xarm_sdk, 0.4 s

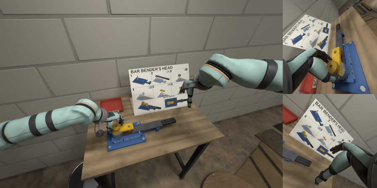R 526 -200 244, 0 0 -100, 100 0 0, 81, tips 13 -10 103, 18 89 104, 3 90 105. L 478 122 97, 0 2 -100, -75 67 1, 48, tips 13 -10 104, 18 -71 106, 3 -69 105. Base. Camera 159 0 548, 79 -1 -61, -1 -100 0
right.set_servo_cartesian([525.6, -200.1, 244.1, -179.9, 0.0, 90.0])
right.set_gripper_position(850)
right.move_thumb(12.6, -10.3, 103.3)
right.move_index(17.8, 89.0, 104.3)
right.move_middle(3.4, 89.6, 105.3)
left.set_servo_cartesian([477.8, 121.6, 97.1, 179.2, 0.6, -131.7])
left.set_gripper_position(503)
left.move_thumb(12.6, -9.8, 104.2)
left.move_index(17.9, -70.6, 105.5)
left.move_middle(3.0, -69.5, 105.4)
base.move(0.0, 0.0, 0.0)

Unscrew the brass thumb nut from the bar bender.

right.set_servo_cartesian([526.0, -200.3, 243.8, -179.8, 0.0, 89.9])
left.set_servo_cartesian([479.7, 121.3, 97.9, 179.7, -0.1, -182.3])
left.set_gripper_position(507)
left.move_thumb(12.7, -9.3, 104.2)
left.move_index(17.4, -69.9, 105.5)
left.move_middle(3.0, -69.7, 105.4)
base.move(0.2, 0.0, 0.0)
